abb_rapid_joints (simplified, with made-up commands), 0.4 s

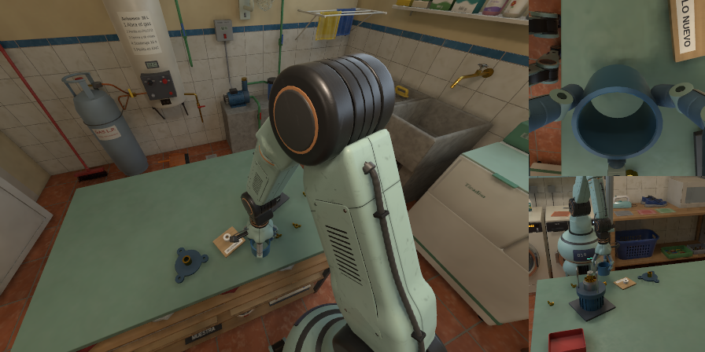R joints -13 27 131 -2 19 36, 350 83 903, -1 0 -100, 93 -36 -1, 65, tips 0 -40 146, 35 21 146, -35 20 146. Torso joints 319. Base. Camera 45 182 1573, 66 -25 -71, -35 -94 0
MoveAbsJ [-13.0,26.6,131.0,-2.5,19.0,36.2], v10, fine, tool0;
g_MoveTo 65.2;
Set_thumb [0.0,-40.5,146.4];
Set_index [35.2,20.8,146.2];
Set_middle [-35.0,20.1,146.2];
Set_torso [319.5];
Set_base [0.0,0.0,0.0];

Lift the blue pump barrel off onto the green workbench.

MoveAbsJ [-13.1,32.9,130.5,-4.0,13.1,37.9], v100, fine, tool0;
g_MoveTo 50.2;
Set_thumb [0.0,-23.2,141.8];
Set_index [15.2,6.8,139.2];
Set_middle [-14.8,7.6,139.2];
